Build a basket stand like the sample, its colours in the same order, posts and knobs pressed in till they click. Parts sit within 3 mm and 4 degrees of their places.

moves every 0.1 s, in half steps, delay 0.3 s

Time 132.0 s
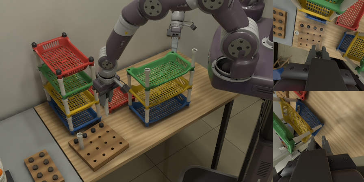C540 R541717581490579440515561578025e563609591 L463701478487598512573501568022e511588459

L561436567
L564438570
L565444571
L566450574
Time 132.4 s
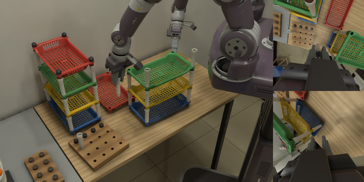C540 R541717581490579440515561578025e563609591 L474689491487598512573501568022e519578464

L570456576
L570462579
L572472580502500497500
L574480581
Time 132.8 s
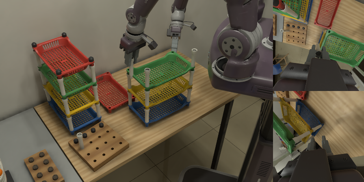C540 R541717581490579440515561578025e563609591 L487677507487598512573501568022e530569470

L576486582
L576494582
L576500582
L576506582
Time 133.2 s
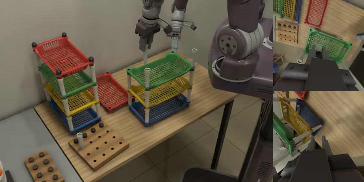C540 R541717581490579440515561578025e562609591 L504672526488598512573501568022e541566479

L576514582
L574518581
L570522576
L561522567
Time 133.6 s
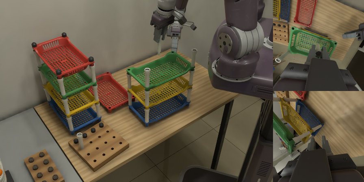C540 R541717581490579440515561578025e562609591 L520673544488598512573501568022e548570490

L546518549
L531510531
L515504513
hold
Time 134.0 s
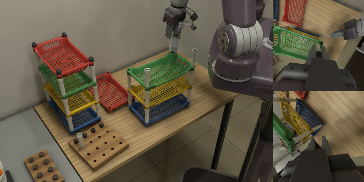C540 R541717581490579440515561578025e562609591 L531678557488599512573501568022e552575497

hold
hold
hold
hold
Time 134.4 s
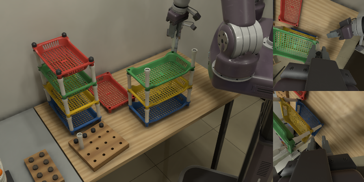C540 R541717581490579440515561578025e562609591 L534679560488598513573500568022e554578500

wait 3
L500498496
hold
L500498496
hold
hold
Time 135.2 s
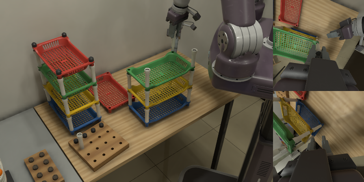C540 R541717581490579440515561578025e562609591 L533679560488598513573500568022e554578500

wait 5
L501502494
L502508492
L501516494
L502524497
L502528497
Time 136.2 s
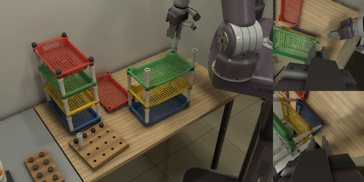C540 R541717581490579440515561578025e562609591 L533679560488598513573500568022e554578500

L502528497
L501524494
L502518492
L502522488
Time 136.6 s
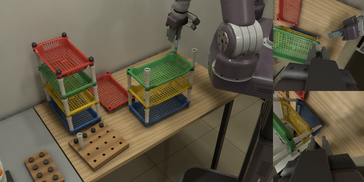C540 R541717581490579440515561578025e562609591 L533685559488598513573500568022e554581502

L502528488
L502528488
hold
hold
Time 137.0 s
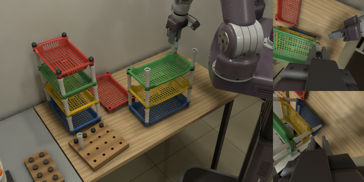C540 R541717581490579440515561578025e562609591 L534687559487598514573500568022e554582502

hold
L500512491
L501500494497500498512
L502498497
hold
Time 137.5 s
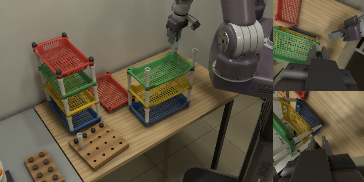C540 R541717581489579440515561578025e562609591 L534687559487598514573500568022e554582502

hold
L503494495
L503482495
L504470493
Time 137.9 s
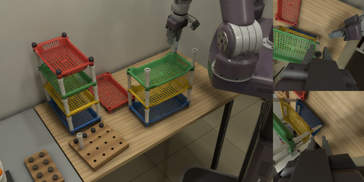C540 R541718581490579440515561578025e562609591 L533687559488598513573500568034e554582502

L507458492
L506454485
L501458466501500498500
L494470441500498496500
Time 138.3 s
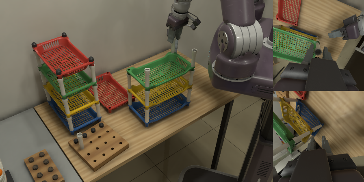C540 R541717581490579440515561578025e562609591 L534682559488598513573500568034e554578500

L488476415501496494500e493460443
L483480396503494495500e491458431
L481486388504494493500e490460428
L479492387502496492500e490468432
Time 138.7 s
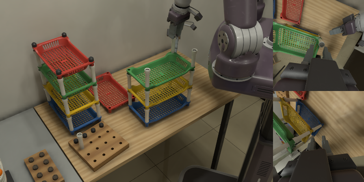C540 R541717581490579440515561578025e562609591 L534675552489599513573499568034e554572494

L478502389499496493500e490478437
L474510391499496493500e486484444
L469518393498496495500
L464524393498496495500
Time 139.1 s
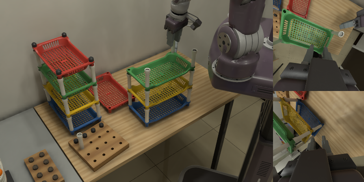C540 R541717581490579440515561578025e562609591 L530672530494598516570492571034e553563478

L457528393
L451528396497498498500
L446530401
L442534408494500499500
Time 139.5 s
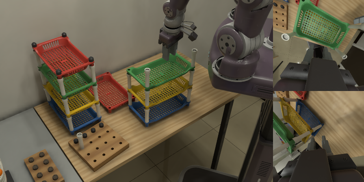C540 R541717581490579440515561578025e562609591 L524676508499599517568488573034e549561467

L439548417494500499500
L435562429493500501500
L433574439493502501500
L437582449492502502500
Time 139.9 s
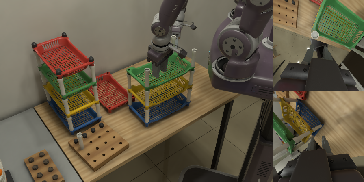C540 R541717581490579440515561578025e562609591 L513682488501599516567488573034e542565459

L438588456491502504500
L438590463491502504500
L441590467489504503500
L443592470491504504500
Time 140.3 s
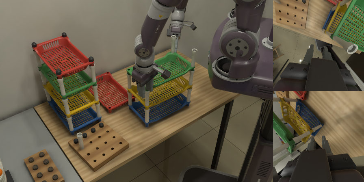C540 R541717581490579440515561578025e562609591 L499697475503599511568490573034e528578457

L447588477491504504500
L454578481491504504500
L465558485
L478536490497500505500
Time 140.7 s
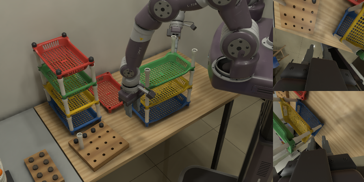C540 R541717581490579440515561578025e563609591 L487717468502600505570495572034e514596458

L491518495
L499506497499500502500
hold
hold
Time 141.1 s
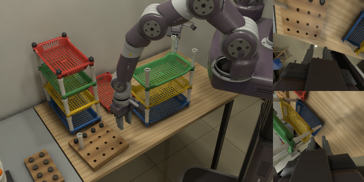C540 R541717581490579440515561578025e563609591 L479730465501600500571499571034e508610458

hold
hold
hold
L502498501
hold
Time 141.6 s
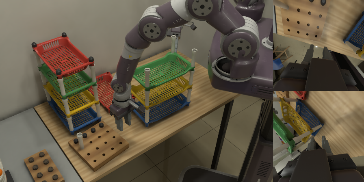C540 R541717581490579440515561578025e563609591 L478730465500600500571500571034e508610458

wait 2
B503502500
B512508498
B524517496
B534525495
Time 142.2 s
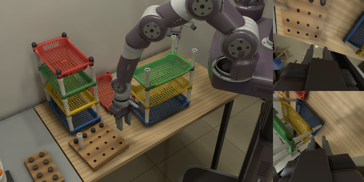C540 R541717581490579440515561578025e563609591 L478730466500600500571500571034e508610458

B542531494
B548534494
B549534493
B545532494
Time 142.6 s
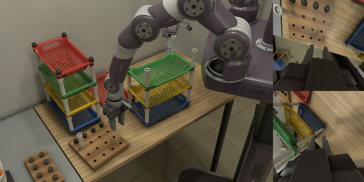C540 R532717579488579440515561578025e553609588 L469730464500600500572500570034e497610456

B537527495
B527520496
B516511497
hold
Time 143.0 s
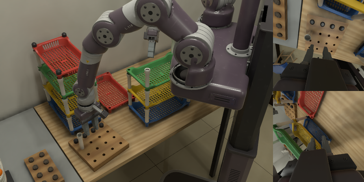C540 R508718573488579440517561578025e531609583 L442731460501600500573499568034e472610452

hold
hold
L500500500
hold
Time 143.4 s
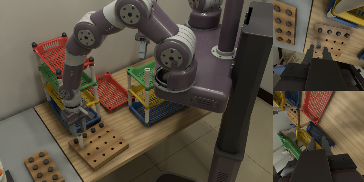C540 R500717571488580441518561578025e523608581 L433731458501600500573499568034e463609450

hold
hold
hold
hold
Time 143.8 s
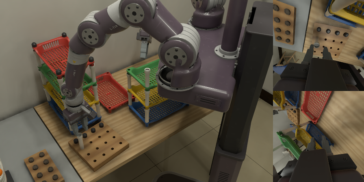C540 R501717572487579440518561577025e523609581 L434730459500600500573500568034e463610450

hold
R494508495499504497500 L499508497
R485518490498510495500 L496520495
R475536483498518490500 L496536495
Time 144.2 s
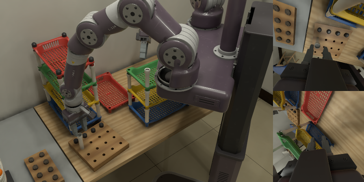C540 R501717572487579441518561577025e523609581 L434730459500600500573500568034e463610450

R465552477498524486500 L499548497
R457562474498528483500 L502542496
R454566472498532483500 L502526496501500503466
R453570469498534483500 L501510498
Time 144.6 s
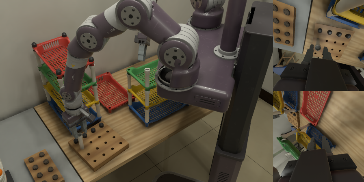C540 R498722570486579441526561575025e521613580 L433735458501600500573500568034e462614450

R452570471498534483500
R451568473498532483500
R456562473497528485500
R468544479498522490500
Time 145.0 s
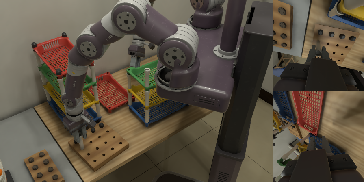C540 R486738564484580442552556564025e513631574 L433741458499600500573500568022e462620450

R481528488499514493500
R491512495 L503490499
R499502497500502500500 L503478499
L503462499
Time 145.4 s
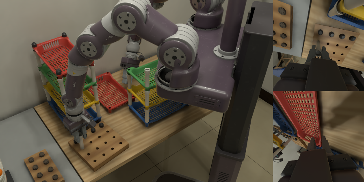C540 R479749559482581444568552553025e510640570 L433741458500600500573500568021e461620450

L508454502
L519448515
L535446527
L549438541
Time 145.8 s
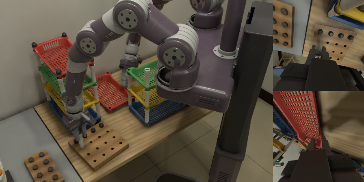C540 R477751559482581444570551551025e510642569 L433737458499600500573500568021e462616450

L560432549
L563432553
L564432555
L563434557502488496500
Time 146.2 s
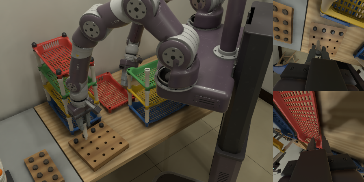C540 R477751559482581444570551551025e510642569 L441723465499600500573501568021e469600456

L563434557502474496500
L561436561502466496500
L556436565501466498500
L547438571501464498500e549460523
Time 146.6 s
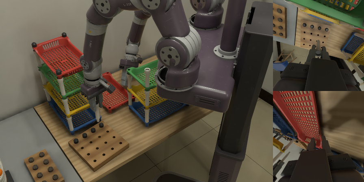C540 R477751559482581444570551551025e510642569 L454709477499600500569501572021e480586463

L539438577502464496500e542470519
L537434577502464496500
L538434574502464496500
L544442577501464498500
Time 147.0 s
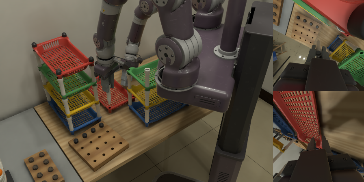C540 R477751559482581444570551551025e510642569 L463697490498600500551501586021e489579466

L551454580501466498500
L552466578501468498500
L547474569501472498500
L536482552501478498500
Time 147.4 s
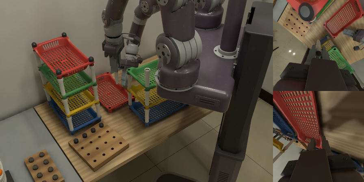C540 R477751559482581444570551551025e510642569 L471684507499600500527500596021e497572471

L524490533501486498500
L511494514
hold
hold
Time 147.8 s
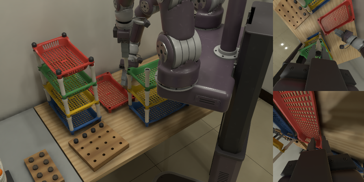C540 R478751559482581444570551551025e510642569 L481679521499600499507501600021e502572477

hold
hold
hold
hold
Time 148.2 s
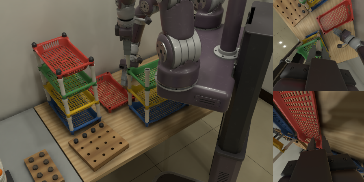C540 R477751559482581444570551551025e509642569 L482678524500600500505500600021e503572478

hold
hold
L503498495
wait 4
L500498496
hold
hold
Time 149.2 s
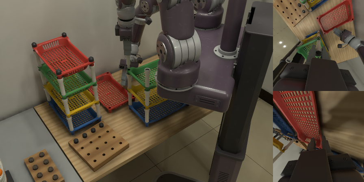C540 R477751559482581444570551551025e510642569 L482678523500600500505500600021e503572478

hold
L501504498
L503512499
L503520499
L501526498
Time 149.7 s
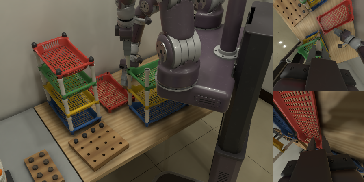C540 R477751559482581444570551551025e509642569 L482679523500600500505500600021e503572478

L499528497
L500528496
L503522495
L504518493
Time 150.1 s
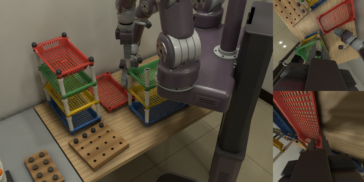C540 R477751559482581444570551551025e510642569 L482684523500600499505501600021e502576480

L506522489
L505528487
L504530488
hold
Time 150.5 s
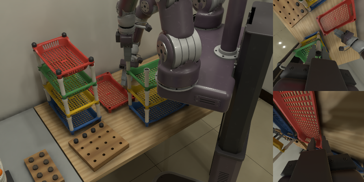C540 R478751559482581444570551551025e510642569 L482686523499600500505500600022e502577481

hold
hold
R499508497 L504508493
R497520496 L502500496498500499512
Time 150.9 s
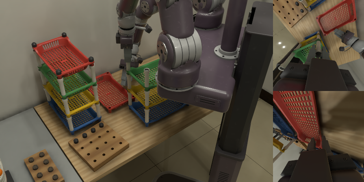C540 R478751559482581444570551551025e510643569 L482687523499600500505500600022e501577481

R496526491 L501498498
R494526486503502499500
R496522482
R499516484
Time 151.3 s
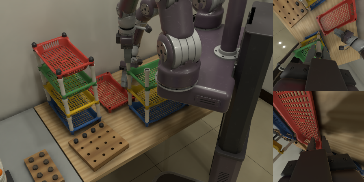C540 R477754559482581444570551550025e510645569 L482687523499600500505500600034e502578481

R500508491
hold
R500500496499500502475 L500498500
hold
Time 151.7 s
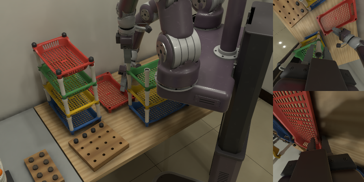C540 R476759556482582445570550551025e510650566 L482687523500600500505500600034e502577481

R499500497500500500500
hold
R501500498 L502492496
L502480496503500499500
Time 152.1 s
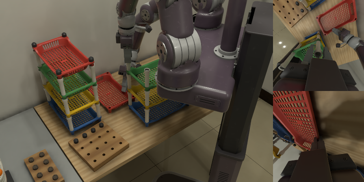C540 R476759556481581445570550550005e510651566 L482687524500600500505500600034e502578481

L502462496
L501446494
R501492498 L504438475
R502480496 L505442446
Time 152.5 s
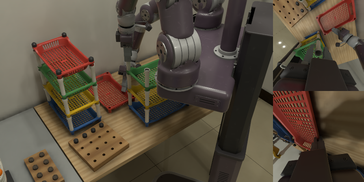C540 R476759556482581445570550550005e510651566 L482683523500600501505499600034e502575479

R499454497 L506450418
R503428495 L507462400
R503406495 L502476391497498501500
R502394496 L497488388497496501500
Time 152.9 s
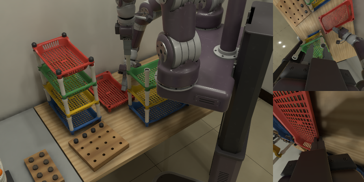C540 R476756556482581445570550550005e509648566 L483672517500600501505499600034e504567472

R502388496 L490500389497494501500
R502388496 L481512393498492499500
R503388495 L469526399498492499500
R503388495 L459538405497492501500
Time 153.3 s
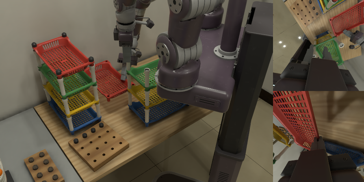C540 R476736555481582446570550551005e507628568 L483668494500600501503499600034e508558457

R501388494 L451548412496492503500
R500388496 L446554421498492504500
R502388496 L446556421499490502500
R503388495 L448554417497490501500
